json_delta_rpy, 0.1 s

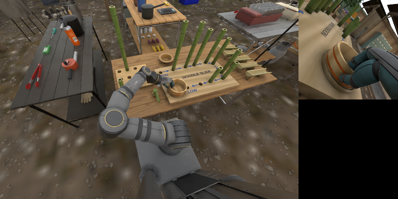R 367 -112 63, -8 -32 -95, -22 -92 33, 0, tips 13 33 104, 18 45 105, 3 46 106. Base. Head -17 59. Camera 4 139 593, 50 -15 -85, -29 -96 0

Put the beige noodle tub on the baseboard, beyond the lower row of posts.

{"arm": {"thumb": {"thumb_x": -0.8, "thumb_y": -3.5, "thumb_z": 1.9}, "index": {"index_x": 0.4, "index_y": 1.9, "index_z": 0.1}, "middle": {"middle_x": -0.3, "middle_y": 1.4, "middle_z": 0.5}}}
